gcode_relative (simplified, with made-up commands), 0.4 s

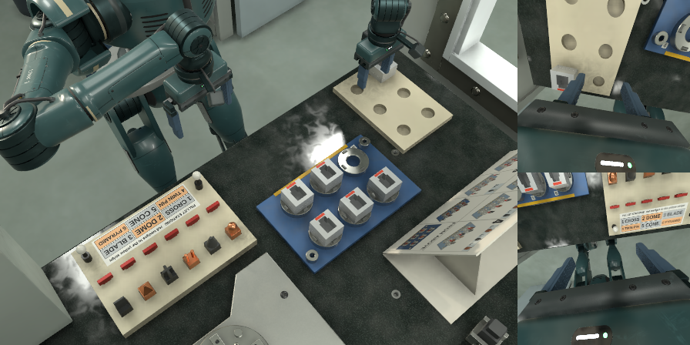R 333 -117 257, 0 0 -100, 0 -100 0, 110. L 419 314 110, 0 0 -100, -8 -100 0, 66. Base. Camera 904 -463 1085, -41 34 -85, 67 74 -2

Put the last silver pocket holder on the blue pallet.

T2 G91 G1 X-29.2 Y72.9 Z-5.6
